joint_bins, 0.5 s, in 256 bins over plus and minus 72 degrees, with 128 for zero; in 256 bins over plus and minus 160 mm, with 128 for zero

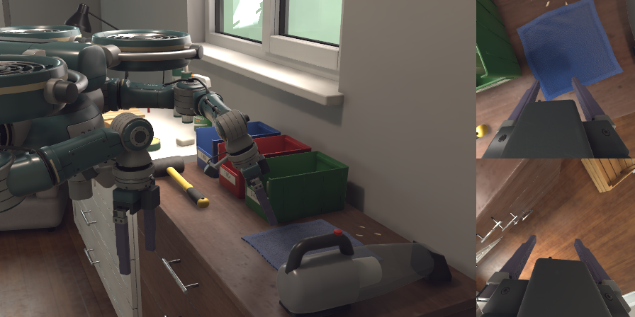R joints 84 45 -73 102 -91 103 -125, 349 -190 964, 0 0 -100, 0 -100 0, 80. L joints 90 24 -95 74 68 -82 82, 487 163 920, 33 19 -92, 49 -87 -1, 66. Torso joints 532. Camera 810 -965 1445, -32 89 -32, 94 34 1

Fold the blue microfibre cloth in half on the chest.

128 128 128 128 128 128 128 255 123 103 129 91 125 138 112 211 128
